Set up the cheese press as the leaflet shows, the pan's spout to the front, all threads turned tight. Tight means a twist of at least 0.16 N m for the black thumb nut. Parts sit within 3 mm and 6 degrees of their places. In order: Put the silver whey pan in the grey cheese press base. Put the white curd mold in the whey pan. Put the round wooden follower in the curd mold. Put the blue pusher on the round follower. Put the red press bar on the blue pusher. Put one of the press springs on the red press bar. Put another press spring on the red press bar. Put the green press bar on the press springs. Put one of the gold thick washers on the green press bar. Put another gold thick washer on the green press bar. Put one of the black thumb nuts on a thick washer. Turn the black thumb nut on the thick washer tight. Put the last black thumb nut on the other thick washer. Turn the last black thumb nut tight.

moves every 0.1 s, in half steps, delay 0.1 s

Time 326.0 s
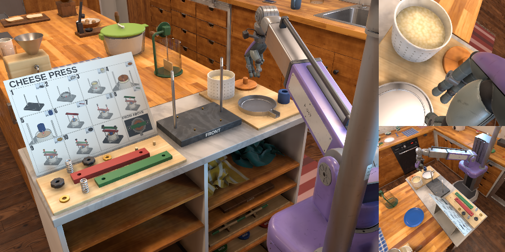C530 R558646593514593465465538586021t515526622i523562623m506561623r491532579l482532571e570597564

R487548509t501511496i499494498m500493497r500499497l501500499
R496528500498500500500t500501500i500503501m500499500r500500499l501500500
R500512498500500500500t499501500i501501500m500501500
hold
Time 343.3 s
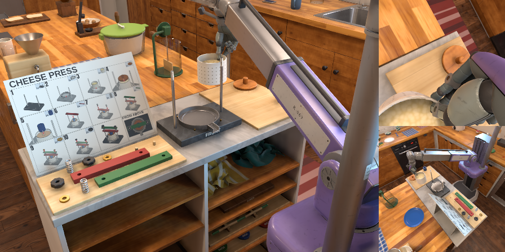C530 R525630601476589460546546576000t515541622i523553621m506553623r492528565l483531556e538581578

R434476422498460502500
R434482422498460502500
R438486426496460502500
R441490429496458500500
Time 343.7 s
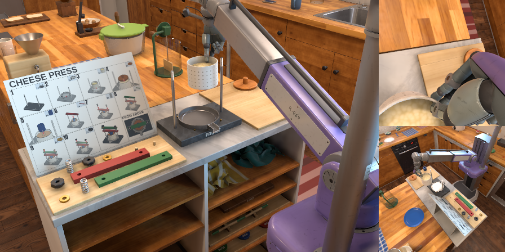C530 R512627586488589456524546586000t515541622i523553621m506553623r492528565l483531556e528579565

R445492433496458500500
R452496438496460500500
R456500442496460502500i498490496m498484491r500501498
R463504447498460502500
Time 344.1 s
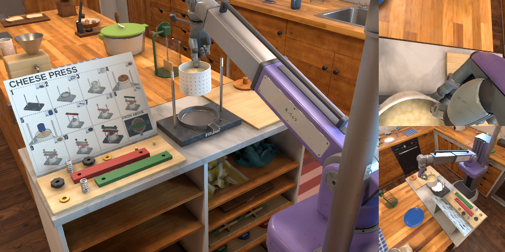C530 R502627573502588453499547588000t515541622i523553621m506553623r492528565l483531556e519579554

R467508451498458502500
R476514458496460500500
R482518464496460500500
R493526471496460500500
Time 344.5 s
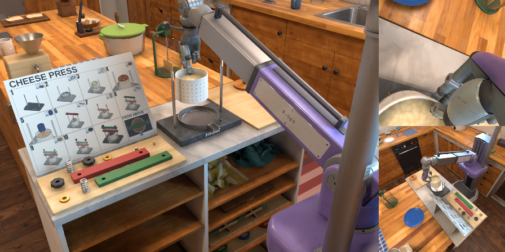C530 R496630564514588455475547585000t515541622i522553621m507553623r492529564l483531556e514581546

R499532474496460500500
R508544481498466500500
R511550487498472500500
R509550493498484500500
